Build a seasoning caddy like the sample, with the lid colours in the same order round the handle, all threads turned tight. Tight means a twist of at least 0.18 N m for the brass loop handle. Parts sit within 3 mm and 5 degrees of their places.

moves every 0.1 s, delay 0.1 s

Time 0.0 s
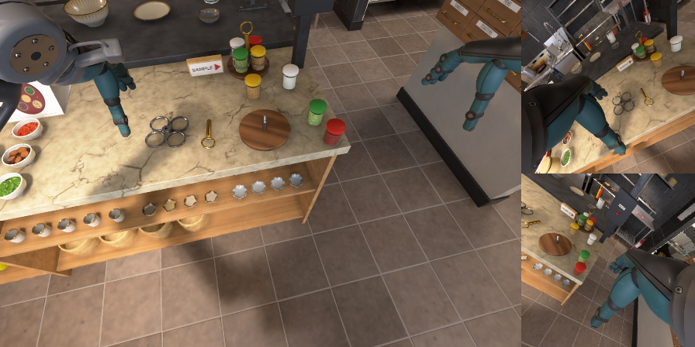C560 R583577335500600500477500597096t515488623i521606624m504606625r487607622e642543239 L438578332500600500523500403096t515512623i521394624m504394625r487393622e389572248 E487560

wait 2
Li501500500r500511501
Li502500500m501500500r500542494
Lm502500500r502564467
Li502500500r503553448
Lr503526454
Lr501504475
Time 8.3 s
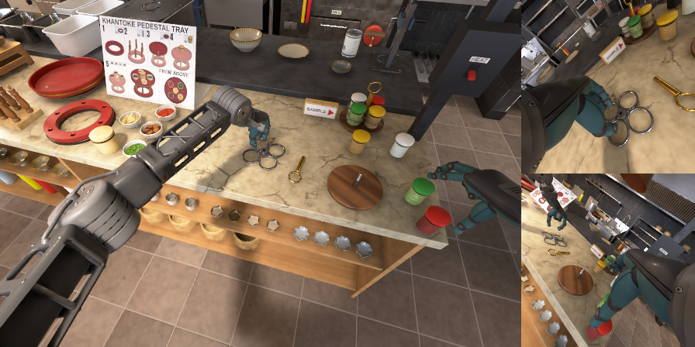C552 R595607319493594534481466592096t515488623i524605624m506606625r490540566e632580195 L497635392500600500453500412036t515479624i524428626m506427625r490460566e431590298 E516552

R493500507500498500500 L488500500500498500500 B500500492
R491500508500498500500 L485500501500498500500 B500500490
R489500508500498500500 L483500500500498500500 B500500488
R488500509500497500500 L482500500500497500500 B500500486
R487500510500497500500 L479500500500497500500 B500500485
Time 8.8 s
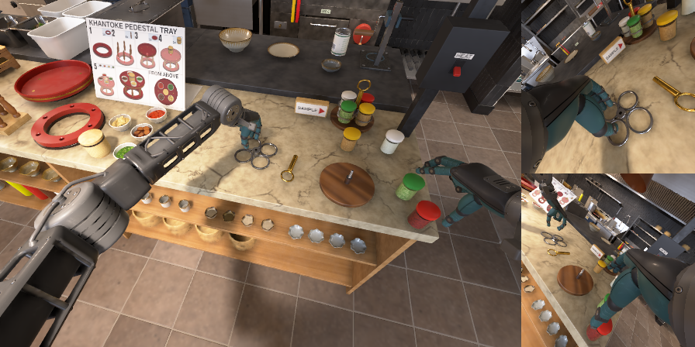C552 R591607322492594534479466591096t515488623i524605624m506606625r490540566e631582199 L491635392500600500456500410036t515479624i524428626m506427625r490460566e426591298 E516552

R486500512500497500500 L477500500500497500500 B500500484
R484500512500497500500 L476500500500497500500e480499497 B500500483
R483500513500496500500 L475500499500496500500 B500500482
R482500513500496500500 L473500499500496500500 B500500481
R481500513500496500500 L471501498500496500500 B500500480
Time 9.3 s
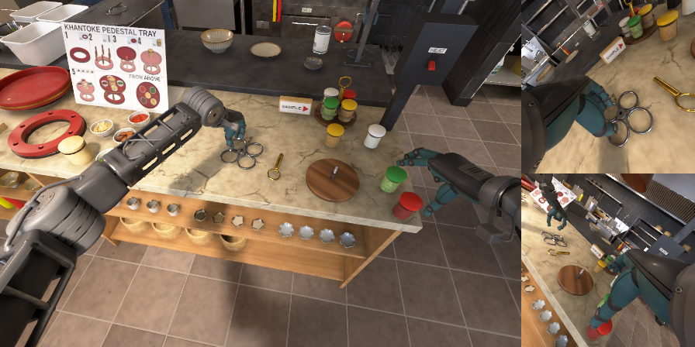C552 R582607329490594533472466590096t515488623i524605624m506606625r490540566e628585209 L477635392500600500462500407036t515479624i524428626m506427625r490460566e415592296 E516552

R480500513500496500500 L470500497500496500500 B500500478
R479500514500495500500 L469499497500495500500 B500500477
R478500514500495500500 L469500496500495500500 B500500477
R477500514500495500500 L468500496500495500500 B500500477
R476500514500495500500 L466500495500495500500 B500500476
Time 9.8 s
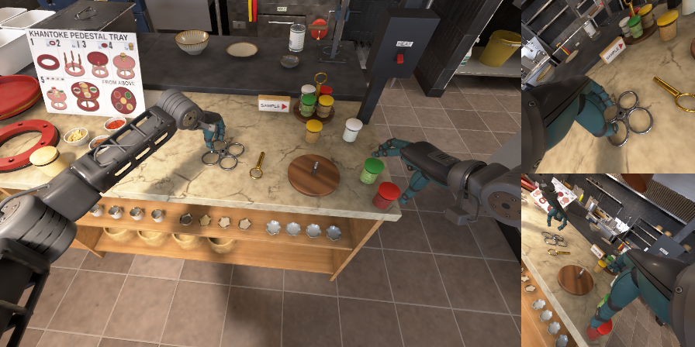C552 R571607336487594532465466587096t515488623i524605624m506606625r490540566e624587219 L461635390500600500470500405036t515479624i524428626m506427625r490460566e403593292 E516552

R475500514500495500500 L466500495500495500500 B500500475
R475500513500495500500 L466500494500495500500 B500500475
R475500513500495500500 L466500493500496500500e475495488 B500500475
R475500513500495500500 L466500492500495499500 B500500475
R474499512501496500500e488499518 L466499492500495499500 B500500475
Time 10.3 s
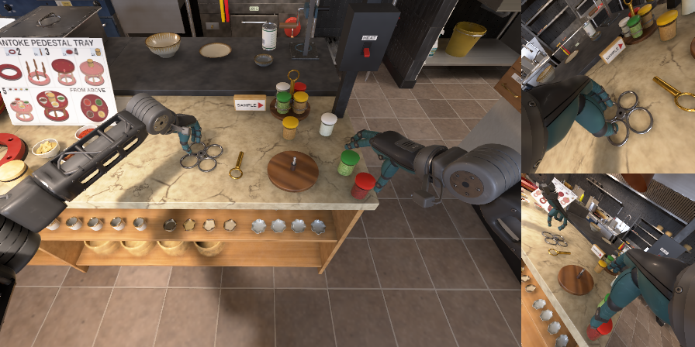C552 R557607343484594530457466584096t515488623i524605624m506606625r490540566e618589231 L443635387500600501478500402036t515479624i524428626m506427625r490460566e390592286 E516552

R474499511501495500500e488498517 L466500491499495500500 B500500475
R474500511500495500500 L467500490499495500500 B500500475
R474500511500495500500 L468500490500495500500 B500500475
R474500510500495500500 L468500490500495500500 B500500476
R475501508500495500500 L469500489500495500500 B500500477
